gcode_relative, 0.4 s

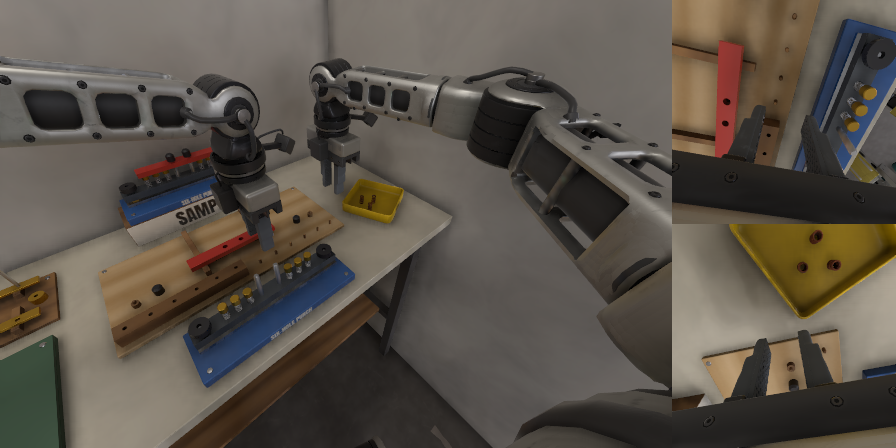R 585 -205 59, 0 0 -100, -94 -33 0, 30. L 464 -26 74, 0 0 -100, -94 -33 0, 38. Base. Camera 118 -30 385, 70 -27 -67, -36 -93 0

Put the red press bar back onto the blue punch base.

T2 G91 G1 X45.0 Y42.4 Z-20.6
